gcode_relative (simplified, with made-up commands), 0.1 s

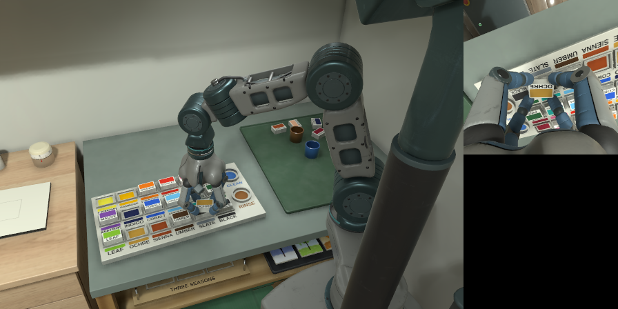R 425 210 68, -1 -1 -100, 93 37 -1, 42, tips 0 -30 157, 31 0 156, 0 31 157, -32 0 157. Base. Camera -250 427 774, 72 -31 -62, -39 -92 0

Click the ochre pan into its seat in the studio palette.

G91 G1 X3.6 Y28.3 Z0.2 A-0.2 B-0.2 C2.9 S27.1
